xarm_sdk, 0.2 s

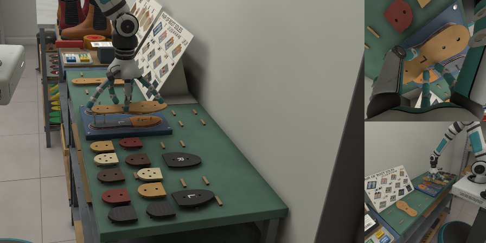R 478 49 97, 0 0 -100, -15 99 0, 47, tips 0 -32 148, 111 -36 130, 18 25 147, -16 27 146, -112 -37 129. Base. Camera 393 -1233 641, 19 89 -42, 98 -18 8
arm.set_servo_cartesian([478.2, 48.7, 97.0, -179.8, 0.2, -171.6])
arm.set_gripper_position(253)
arm.move_thumb(0.0, -32.5, 148.3)
arm.move_index(110.8, -36.2, 129.7)
arm.move_middle(17.9, 24.9, 146.9)
arm.move_ring(-16.4, 26.8, 146.4)
arm.move_little(-111.6, -36.6, 129.3)
base.move(0.0, 0.0, 0.0)

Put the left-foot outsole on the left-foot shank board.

arm.set_servo_cartesian([470.1, 56.0, 91.2, -180.2, -0.1, -170.1])
arm.set_gripper_position(175)
arm.move_thumb(0.0, -14.2, 140.6)
arm.move_index(111.6, -36.6, 128.9)
arm.move_middle(13.1, 9.5, 140.0)
arm.move_ring(-14.4, 12.8, 141.3)
arm.move_little(-112.0, -36.4, 129.6)
base.move(0.0, -0.1, 0.0)
